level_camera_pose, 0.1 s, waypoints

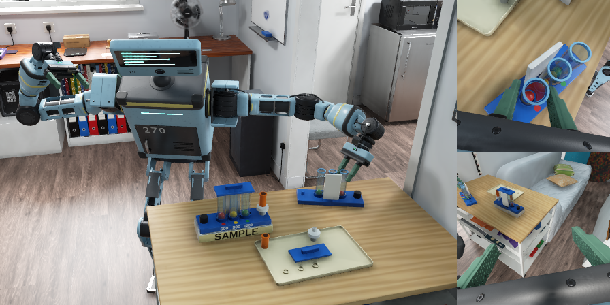R -569 552 1614, 64 42 -64, -59 -25 -76, 110. L 442 866 1505, -51 79 -35, -56 0 83, 40. Base. Camera 975, 0 46 89, 100 -1 0
R358638653564542436441475424110 L610717626449579465444500583040 B500500500

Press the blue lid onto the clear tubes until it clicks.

R358638654564543436441475424110 L610716626449579465443500582040
